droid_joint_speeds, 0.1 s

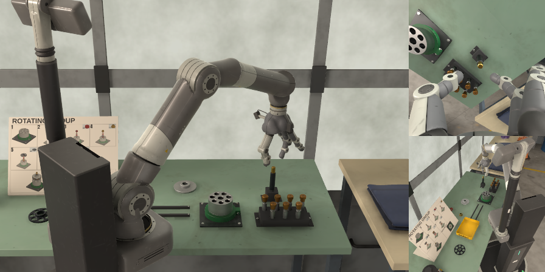R joints 4 35 5 78 -26 80 -22, 691 -9 190, 0 0 -100, 100 1 0, 60, tips 0 -43 176, 30 118 163, 0 40 178, -30 117 163. Torso joints 760. Camera -634 -1078 1088, 61 66 -44, 74 -67 1

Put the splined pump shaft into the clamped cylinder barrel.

[-0.12, 0.13, -0.08, -0.16, -0.05, 0.12, 0.25, 0.61, 0.000, 0.000, 0.000, 0.000, 0.000, 0.000, 0.000, 0.000, 0.000, 0.000, 0.000, 0.000, 0.000]
